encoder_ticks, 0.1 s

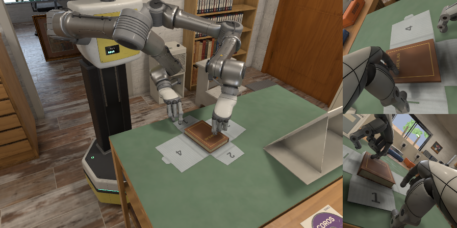R joints 104 8 -111 107 -131 102 -32, 533 17 26, 44 -16 -88, 83 -30 47, 37, tips 13 14 127, 17 88 129, 7 47 80, -11 43 71. L joints 70 48 -71 98 81 -60 2, 672 115 34, -9 18 -98, -46 86 20, 26, tips 15 -21 122, 16 -81 124, 7 -47 80, -11 -43 71. Torso joints 662. Base. Camera 1126 -502 630, -63 52 -58, 63 78 2
3234,2141,783,3261,561,3207,1684,37,13,14,127,17,88,129,7,47,80,-11,43,71,2843,2589,1241,3158,2965,1370,2066,26,15,-21,122,16,-81,124,7,-47,80,-11,-43,71,662,0,0,2048

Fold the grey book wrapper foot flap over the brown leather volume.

3233,2141,781,3258,558,3205,1683,38,14,13,128,17,89,129,7,47,80,-11,43,71,2843,2586,1238,3154,2965,1367,2066,30,15,-21,122,15,-87,125,7,-47,80,-11,-43,72,662,0,0,2048
